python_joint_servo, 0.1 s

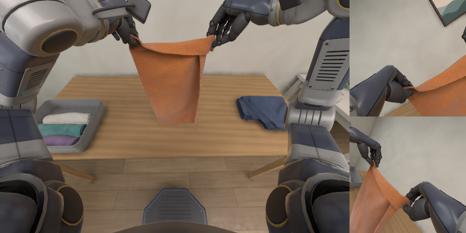R joints 36 86 -25 102 75 -92 20, 484 -114 1293, 33 35 -87, 73 49 48, 1, tips 15 43 122, 22 60 125, 5 59 125, -13 54 122, -28 56 109. L joints 37 102 -41 115 51 -101 62, 481 114 1301, 58 -10 -81, -81 -1 -59, 0, tips 16 -39 125, 22 -50 126, 4 -51 127, -13 -47 122, -27 -49 109. Torso joints 570. Base. Head 0 52. Camera 109 0 1425, 62 0 -79, 0 -100 0
right.servo_j([0.620, 1.504, -0.434, 1.778, 1.302, -1.613, 0.351])
right.gripper.move(0.001)
right.move_thumb(0.015, 0.043, 0.122)
right.move_index(0.022, 0.060, 0.125)
right.move_middle(0.005, 0.059, 0.125)
right.move_ring(-0.013, 0.054, 0.122)
right.move_little(-0.028, 0.056, 0.109)
left.servo_j([0.641, 1.780, -0.721, 2.015, 0.883, -1.768, 1.077])
left.gripper.move(0.000)
left.move_thumb(0.016, -0.039, 0.125)
left.move_index(0.022, -0.050, 0.126)
left.move_middle(0.004, -0.051, 0.127)
left.move_ring(-0.013, -0.047, 0.122)
left.move_little(-0.027, -0.049, 0.109)
torso.move(0.570)
base.move(0.000, 0.000, 0.000)
head.move(-0.002, 0.902)

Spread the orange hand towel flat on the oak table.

right.servo_j([0.635, 1.482, -0.470, 1.873, 1.209, -1.611, 0.460])
right.gripper.move(0.000)
right.move_thumb(0.018, 0.063, 0.112)
right.move_index(0.020, 0.046, 0.120)
right.move_middle(0.005, 0.051, 0.122)
left.servo_j([0.642, 1.770, -0.729, 2.028, 0.875, -1.768, 1.083])
left.move_thumb(0.018, -0.069, 0.111)
left.move_index(0.019, -0.031, 0.118)
left.move_middle(0.005, -0.040, 0.121)
left.move_ring(-0.013, -0.048, 0.122)
head.move(0.000, 0.902)
